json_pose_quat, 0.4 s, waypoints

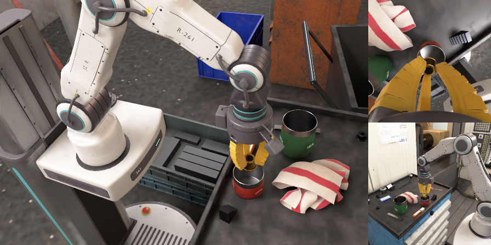R 469 25 1059, 0 0 -100, -45 -89 0, 23. Camera 601 -440 1645, -37 62 -69, 90 41 -12
{"arm": {"position": [0.469, 0.025, 1.059], "rotation": [0.000, -0.973, 0.231, -0.001], "gripper": 0.023}}

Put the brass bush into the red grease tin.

{"arm": {"position": [0.470, 0.020, 1.054], "rotation": [0.000, -0.973, 0.233, -0.001], "gripper": 0.014}}
